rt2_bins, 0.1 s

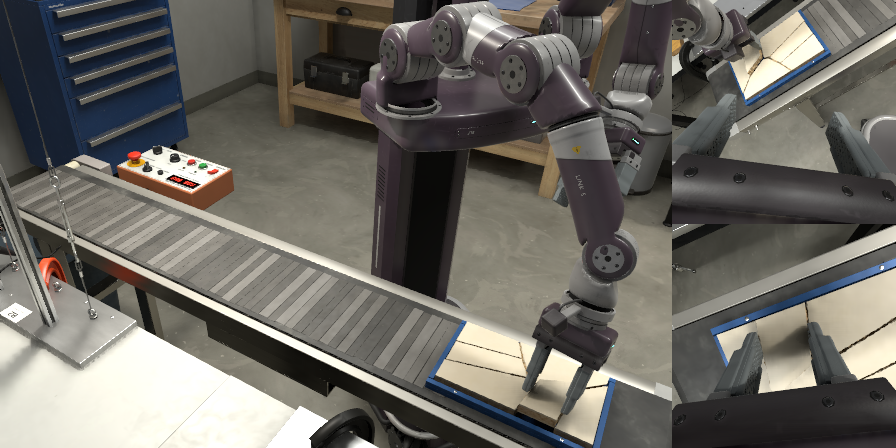R 593 -234 55, 14 -33 -93, -91 -42 1, 48. L 400 -37 229, 34 -60 -72, -90 0 -43, 94. Base. Camera 959 -736 703, -76 33 -55, 40 92 1

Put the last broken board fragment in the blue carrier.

0 128 128 125 128 127 129 151 128 128 128 128 128 128 0 128 128 128
